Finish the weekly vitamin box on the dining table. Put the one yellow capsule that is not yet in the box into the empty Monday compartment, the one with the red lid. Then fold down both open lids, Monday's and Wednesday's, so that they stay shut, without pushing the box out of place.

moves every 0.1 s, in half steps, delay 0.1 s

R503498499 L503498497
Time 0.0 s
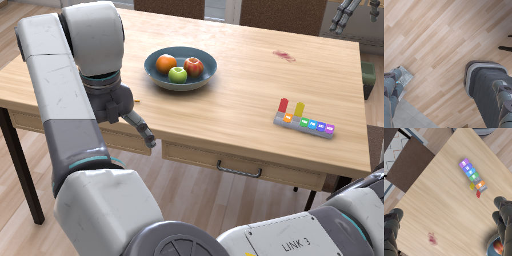C540 R617625519500600500413500450126t500425646i512574647m488574647e700581475 L467625381500600500587500550126t500575645i512426647m488426647e496583293

R503504499e493510506 L503502499
R502516501e494536515 L502514501e492520510
R501534503498500499500e494564524 L502530501e491540511
R499546502e495580528 L499542502498500499500e491554511
R499556502e496588529 L499552502e491562511
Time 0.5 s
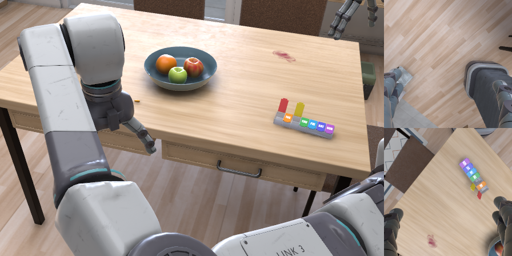C540 R617632519501600499413500450126t500425646i512574647m488574647e700592479 L467632382501600499587500550126t500575645i512426647m488426647e495590294

R502552501500500500500e497584527 L502552501e494558508
R504546500e496578524 L503544497500500500500e497552507
R503536497e494570524 L504536495e499546508
R503538497e493570523 L504538495e498548510
R501540498e493570523 L503540499e498548510
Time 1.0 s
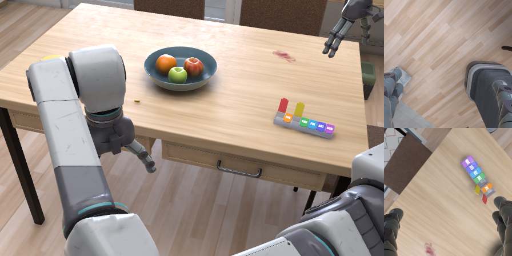C540 R617645520501600499413500450126t500425646i512574647m488574647e700613485 L467645382501600499587500550126t500575645i512426647m488426647e495604294

R500536500e491566522 L501534498e500544511
R503534499e491566522 L502534496e500546511
R503536497e490570524 L503536497e500548511
R503534497e490570524 L503534497e502546512
R503536497e487576525 L504536495e502550510
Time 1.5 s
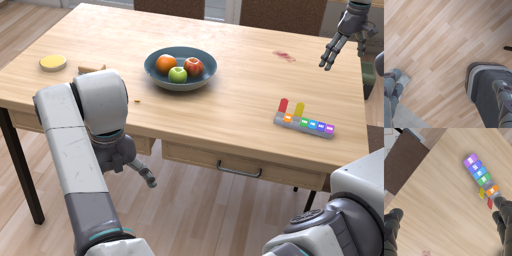C540 R617656520501600499413500450126t500425646i512574647m488574647e699631490 L466656382501600499587500550126t500575645i512426647m488426647e497616295

R503532497e488568523 L504534495e502552510
R504522495e491554520 L504524495502500501500e502552510
R505506493502500501500e494536515 L505510493e502542510
R505492493e495512507 L505498493e500522506
Le493504506
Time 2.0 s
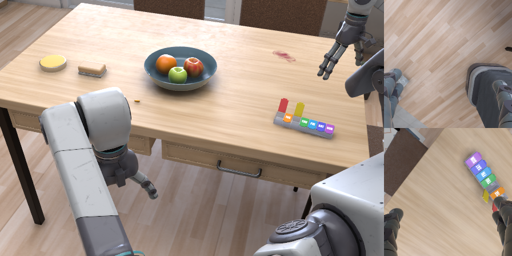C540 R617661519500600500413500450126t500425646i512574647m488574647e699643494 L467661381500600500587500550126t500575645i512426647m488426647e500628296

L502496496
L501502498500500500500
R499506502
hold
L503498499e479520509
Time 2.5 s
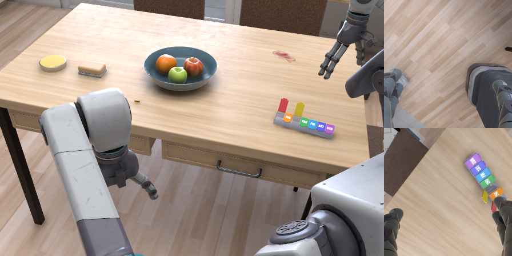C540 R617661519500600500413500450126t500425646i512574647m488574647e699642494 L467661381500600500587500550126t500575645i512426647m488426647e500627295

Le469536511
L501498498t500499500i500501500m500501500e468540515
L500504515502504501500t500493500i500507500m500507500e465534520
L500512537505508504500t500488500i500512500m500512500
L500520556508514506500t500489500i500511500m500511500
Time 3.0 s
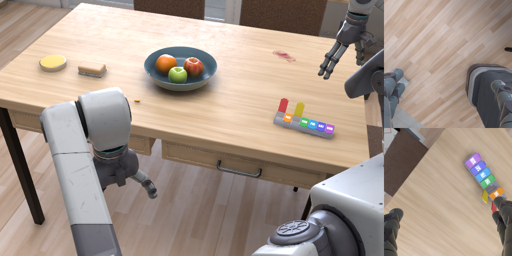C540 R617661519500600500413500450126t500425646i512574647m488574647e699642494 L467662385499600502588500547118t500568646i512433647m488433647e493635298

L499528569511516505500t500491500i500511500m500511500
L498532582511520505500t500493500i500511500m500511500
L496536592515522506500t500494500i500511500m500511500
L497534584515520506500t500495500i500511500m500511500
L498526571513518505500t500494500i500511500m500511500e440630592
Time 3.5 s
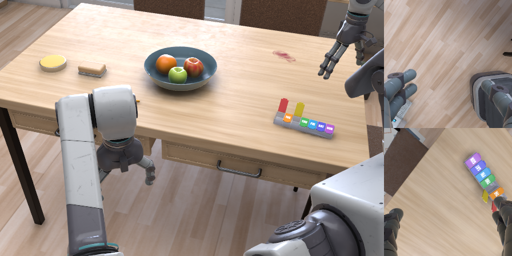C540 R617661519500600500413500450126t500425646i512574647m488574647e699642494 L466671407496599513595500531090t500557646i512450647m488450647e479650313

L498522560511514505500t500493500i500511500m500511500e456614588
L499522569510516507500t500492500i500511500m500511500e471580579
L498526586512520507500t500491500i500512500m500512500
L499528600515524506500t500491500i500512500m500512500
L497526605517524507500t500491500i500512500m500512500
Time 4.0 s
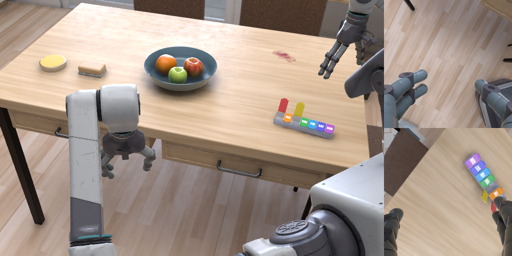C540 R617661519500600500413500450126t500425646i512574647m488574647e699642494 L464678429495597525599502514062t500545646i512466647m488466647e471672335

L495518604516524509500t500491500i500513500m500513500
L496512607516524509500t500489500i500511500m500511500
L496508607517524507500t500488500i500506500m500506500
L496506607518524508500t500487500i500504500m500504500
L494504606518524508500
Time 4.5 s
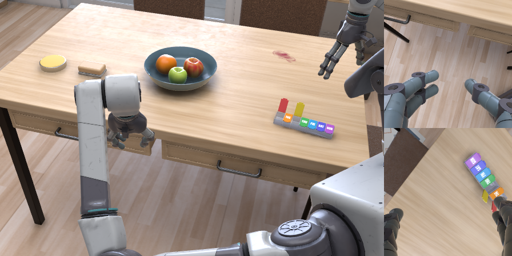C540 R617661519500600500413500450126t500425646i512574647m488574647e699642494 L463682458496592539599508492033t500529646i512479647m488479647e470680356

L493504610517524507500t500494498i500506498m500506498
L494502608517524507500t500497500i500501500m500501500
L494502606518524508500t500495499i500502499m500502499
L494502608517522507500t500489497i500506498m500506498
L492502607515518506500t500499500i500499500m500499500
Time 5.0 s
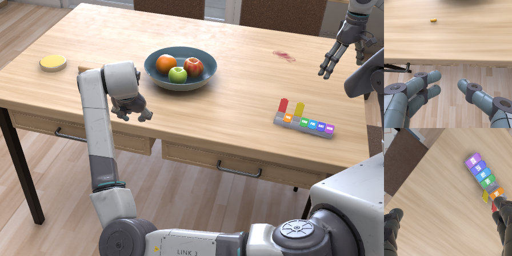C540 R617661519500600500413500450126t500425646i512574647m488574647e699643494 L461684488501586552595515472019t500519645i512484646m488484646e474681377

L493504610511512505500t500501501i500497501m500497501
L492506605
L493508599503500503500
L493514593
L494518580502500501500
